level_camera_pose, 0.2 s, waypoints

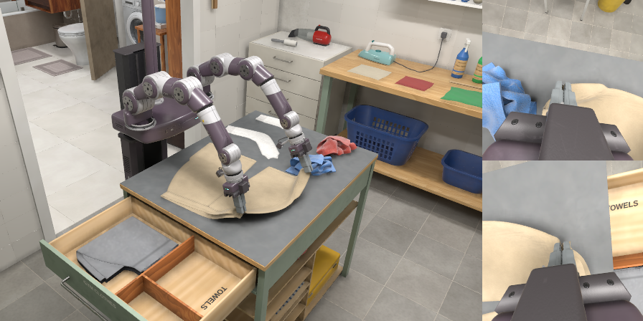R 43 1000 1275, 23 96 -17, -61 0 -79, 6. L 326 973 1530, 41 85 -32, -62 1 -79, 5. Base. Camera 1911, 2 52 85, 100 -4 0
R511750569523596483439500421006 L581743633541585468438501421005 B500500500

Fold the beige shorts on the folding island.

R507743571526595480439500421007 L573732638542585468438501421007
